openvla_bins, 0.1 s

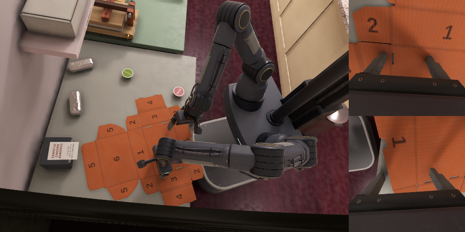R 29 44 1100, -31 44 84, -90 14 -40, 100. L -62 204 1021, -16 41 90, -30 -89 35, 90. Base. Camera 1027, 15 -40 -90

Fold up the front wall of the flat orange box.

125 128 127 127 127 128 232 128 128 128 128 128 128 209 128 128 128
